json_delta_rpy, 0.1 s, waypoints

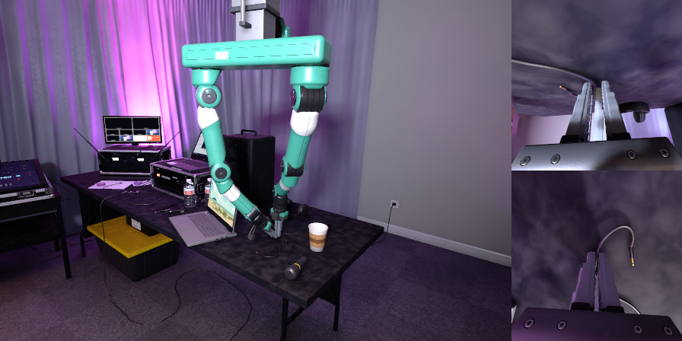R 297 0 21, 14 9 -99, -27 -96 -12, 4. L 270 13 21, 69 -18 -71, 25 97 0, 15. Base. Camera -1021 -474 688, 88 40 -24, 42 -91 1

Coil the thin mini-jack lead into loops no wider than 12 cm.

{"right": {"position": {"x": -1.3, "y": -0.2, "z": 1.1}, "rotation": {"roll": 1.9, "pitch": -3.5, "yaw": -14.5}, "grip": 0.00}, "left": {"position": {"x": -33.5, "y": 1.1, "z": -5.0}, "rotation": {"roll": 0.2, "pitch": 0.3, "yaw": 4.3}, "grip": 0.32}, "base": {"forward": -0.1, "left": -0.2, "turn_left": 0.0}}
